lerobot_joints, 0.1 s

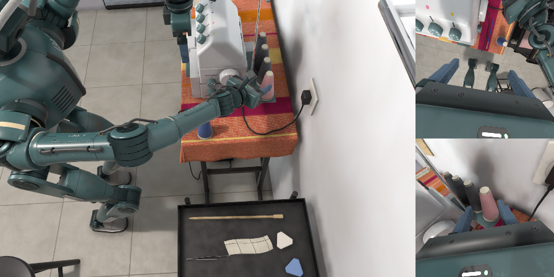R joints 101 10 -126 63 -7 3 -57, 700 47 158, 63 65 -43, 72 -70 0, 56. L joints 129 15 -106 72 -53 97 -126, 477 59 341, 0 0 -100, 0 -100 0, 110. Torso joints 289. Camera 537 -626 1007, -2 49 -87, 100 -4 -4
{"right_j1.pos": 101.1, "right_j2.pos": 9.7, "right_j3.pos": -126.3, "right_j4.pos": 62.6, "right_j5.pos": -6.8, "right_j6.pos": 2.7, "right_j7.pos": -56.8, "right_grip.pos": 51, "left_j1.pos": 128.8, "left_j2.pos": 15.0, "left_j3.pos": -106.1, "left_j4.pos": 72.1, "left_j5.pos": -53.1, "left_j6.pos": 97.3, "left_j7.pos": -125.8, "left_grip.pos": 100, "t1.pos": 289.4}

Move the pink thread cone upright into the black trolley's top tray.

{"right_j1.pos": 97.5, "right_j2.pos": 5.5, "right_j3.pos": -125.0, "right_j4.pos": 53.0, "right_j5.pos": -7.3, "right_j6.pos": 6.8, "right_j7.pos": -57.1, "right_grip.pos": 51, "left_j1.pos": 128.8, "left_j2.pos": 15.0, "left_j3.pos": -106.1, "left_j4.pos": 72.2, "left_j5.pos": -53.1, "left_j6.pos": 97.3, "left_j7.pos": -125.8, "left_grip.pos": 100, "t1.pos": 289.4}
